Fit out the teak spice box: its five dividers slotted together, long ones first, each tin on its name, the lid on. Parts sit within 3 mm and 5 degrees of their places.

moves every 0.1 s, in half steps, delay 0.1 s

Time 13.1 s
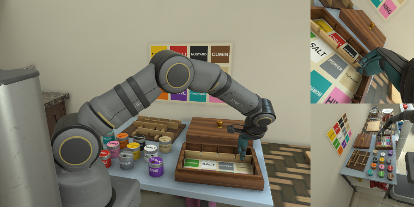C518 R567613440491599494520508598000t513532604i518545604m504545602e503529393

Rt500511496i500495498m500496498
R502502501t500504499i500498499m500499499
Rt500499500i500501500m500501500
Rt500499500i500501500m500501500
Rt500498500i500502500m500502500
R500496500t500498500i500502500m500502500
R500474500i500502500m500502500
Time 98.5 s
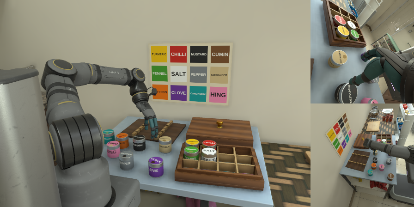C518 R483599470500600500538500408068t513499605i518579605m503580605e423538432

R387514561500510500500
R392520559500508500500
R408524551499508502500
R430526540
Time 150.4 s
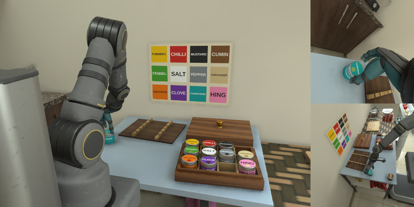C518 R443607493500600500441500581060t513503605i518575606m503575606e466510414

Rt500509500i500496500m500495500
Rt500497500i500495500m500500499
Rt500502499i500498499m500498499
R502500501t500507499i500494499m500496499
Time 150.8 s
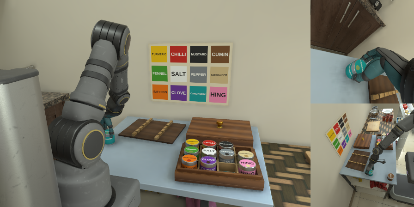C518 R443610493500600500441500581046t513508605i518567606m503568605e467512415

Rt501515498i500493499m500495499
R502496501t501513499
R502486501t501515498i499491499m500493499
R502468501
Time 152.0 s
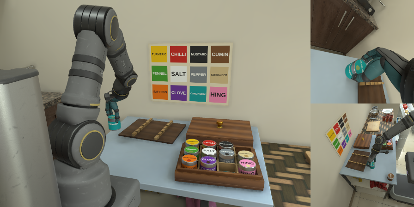C518 R453591486500600501442499581043t513510604i517566605m503566605e462502401

R618500421498504499500
R618500421
R618500421
R618502421500502500500t499514499i500491499
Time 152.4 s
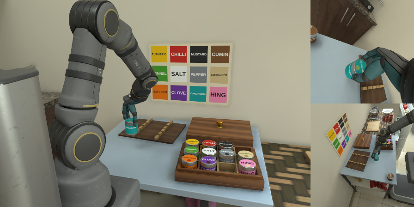C518 R472591473500600500443500582043t513510604i517566605m503566605e463501394

R616500421
R618500421500504500500
R618500421
R615502423
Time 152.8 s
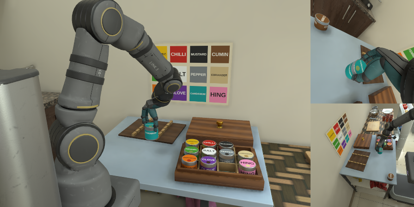C518 R494591458500600501444499583043t512509605i518565605m503565605e467501390

R615502423498502499500
R615500423498502499500
R618500421498504499500
R616500421t501515498m501494499
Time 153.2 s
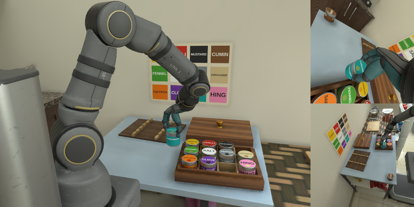C518 R510591447500600500445500584043t512509605i518565605m503565605e473503390

R616500421
R615502423500502500500
R615504424500504500500
R610506427
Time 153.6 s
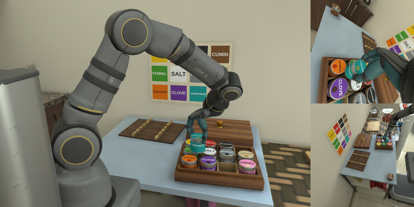C518 R529591433500600500446500584043t512509605i518565605m503566605e482507388

R593506435
R573506449
R545504468
hold
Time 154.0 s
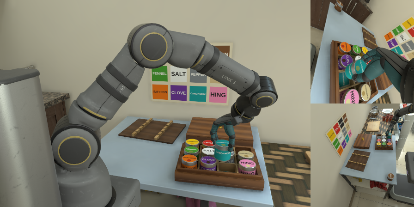C518 R546592422499600500447499585043t512509605i518565605m503566605e493514387

hold
hold
Rt502515498
hold
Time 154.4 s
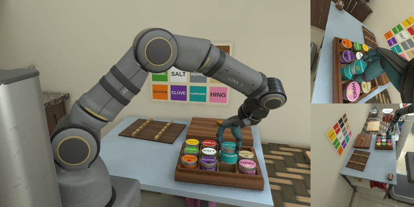C518 R549593420500600500448500585043t512509605i518565605m503566605e494516386

R499510502
R498528506501502498500
R498548506
R498564506
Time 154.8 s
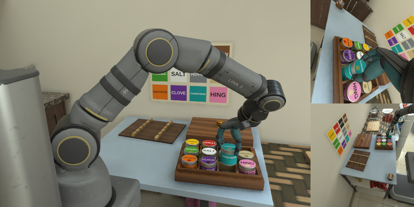C518 R548597421500600500448500585043t513510605i518565605m503566605e495517386

R499564504
R499556502
R498538501
R498520499
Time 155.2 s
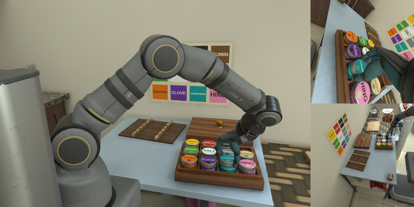C518 R548606421501600500448500586043t513510605i518565605m503566605e498520387

hold
hold
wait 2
Re504500476
Re508502461
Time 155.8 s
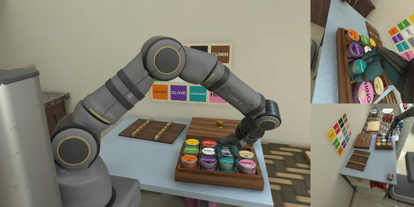C518 R548607421501600500448500586043t513510605i518565605m503566605e498520387

Re510506447
Re510508447
Re510512447
R501498502t500509499i500495499m500496499e510512453
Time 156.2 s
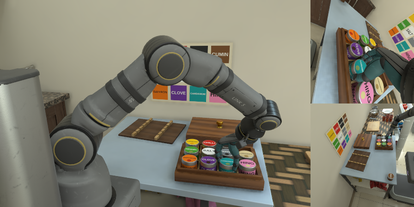C518 R548607421501600500448500586043t513510605i518565605m503566605e500521378

R501500502t500501500i500499500m500499500e506510469
Rt500499500i500501500m500501500
R500502500t500499500i500502500m500502500
Rt500499500i500502500m500503500
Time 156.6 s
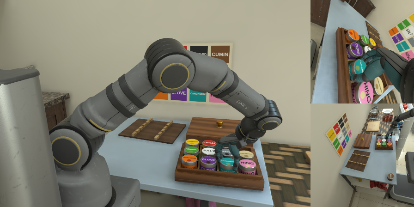C518 R548607421501600500448500586046t513508605i518566605m503566606e501523374

Rt500498500i500503500m500503500
R499490502t500493500i500508500m500508500
R499470502t500491500i500511500m500511500
R486452505500504500500t499493500
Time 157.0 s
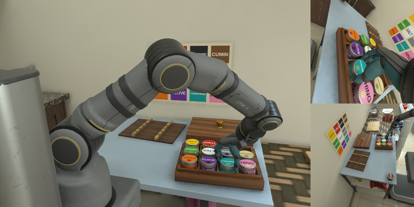C518 R548606421501600500448500586060t513502605i518574605m503574606e501522374

R458450512500518500500
R424460522500532500500
R399476530498544499500
R395490537500548500500t500501500
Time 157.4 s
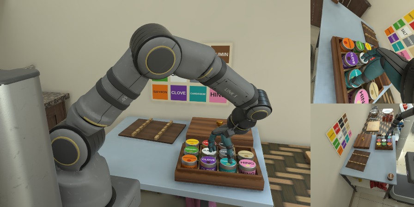C518 R541600423501600501458500591068t513498605i518579605m503579605e494515373

R408498542499550502500
R429502552499550502500
R454502566499550502500
R470500583499550502500
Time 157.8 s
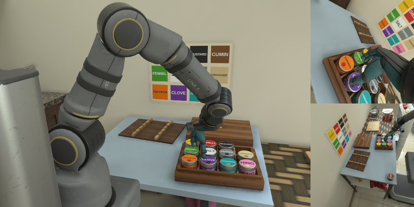C518 R526599430501600500485500599067t513499605i518579605m503579605e480505375

R477500604500550500500
R471500619500550500500
R457498627500546500500
R440498629502542501500
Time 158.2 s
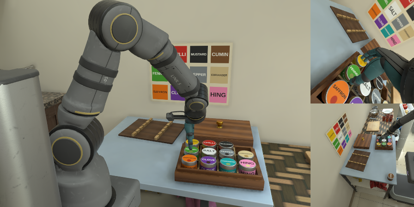C518 R521599450500600499517501598067t513499605i518579605m503579605e475503383

R423498622500536500500
R411500611501532498500
R410498592501526498500
R412498576502522499500
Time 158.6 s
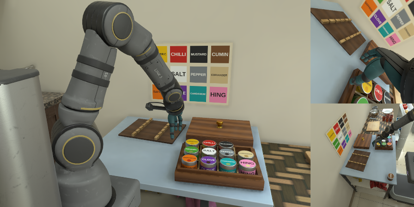C518 R510599466500600498534502594067t513499605i518579605m503579605e471502390

R414498562502520501500e437498544
R411498555502518501500e432498538
R409498549502518501500e425500534
R402498543500516500500e418502528
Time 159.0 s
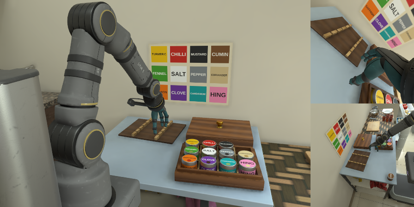C518 R494599478500600499546501589067t513499605i518579605m503579605e457501400

R395498537500518500500e412504520
R387498530500518500500e408508513
R377498522501522498500e400510503
R365498512501524498500e397512492
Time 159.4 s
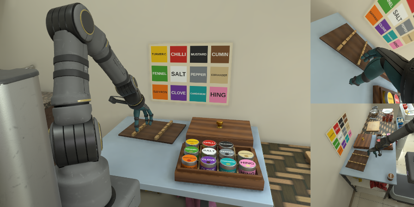C518 R476599483500600499555501584067t513499605i518579605m503579605e443502403

R358496498502526499500e400512478
R353496485502526501500e408512466
R358498465502528501500e421510453
R363500446500532500500
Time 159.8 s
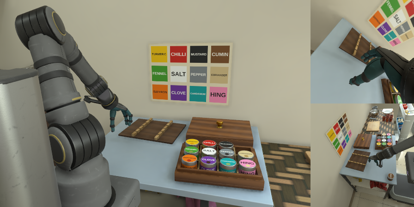C518 R452599481500600500567500575067t513499605i518579605m503579605e427504398

R377502425500534500500
R395506404500538500500
R426512386499538502500
R456516375499538502500
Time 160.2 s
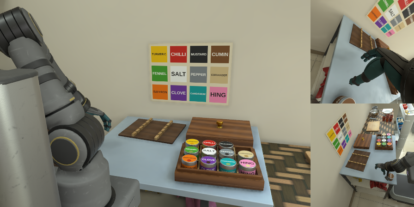C518 R435599470500600501579499562067t513499605i518579605m503579605e421505390

R468522392498536501500
R469526420498534499500
R475522454498526499500
hold
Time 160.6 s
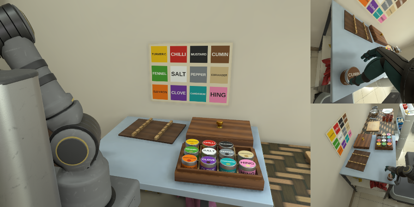C518 R429603453500600501590500544067t513499605i518579605m503579605e421504382

hold
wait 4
R504500501
hold
hold
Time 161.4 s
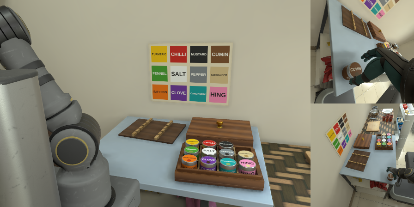C518 R428604452500600500591500540067t513499605i518579605m503579605e419505381

R502526501t500505500i500494500m500495500
R502546499498500501500t500511500i500489500m500489500
R502548499t500511500i500488500m500488500
Rt500511500i500490500m500489500
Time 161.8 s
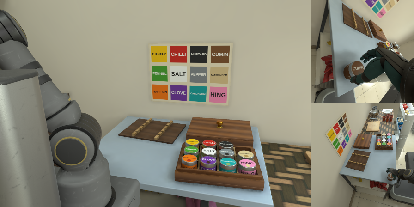C518 R428609451500600500592500540050t513508605i518570605m503570606e414508383

R502510501500500500500t500503500i500495500m500495500
Rt500500499i499499500m500500499
Rt500506499i499496499m500499499
R500500500t501512499i499493499m501497499
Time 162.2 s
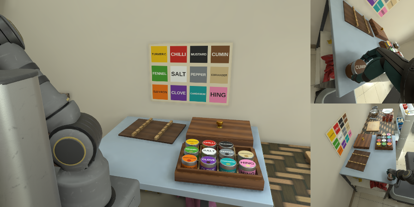C518 R428611451500600500592500540046t513509604i518567605m503567605e413508384

Rt501513499i500491499
R502496501t501514499i500490499m500494500
R502486501i500489499
R502468501m500494499
R502432501
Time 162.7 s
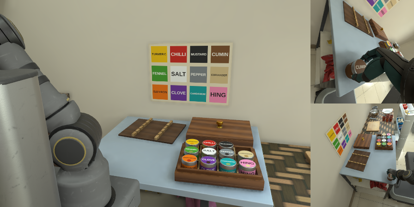C518 R428610451500600500592500540043t513510604i518566605m503566606e414508383

R505404503
R527402517
R550420538500498500500
R569452570
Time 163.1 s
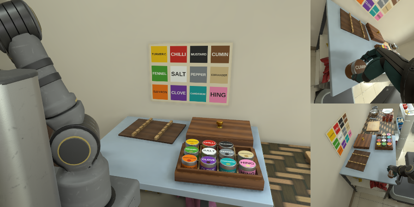C518 R429596453500600500591501540043t513510605i518565605m503566605e425502381

R579476593
R595492597500498500500
R612498585500496500500
R630500565
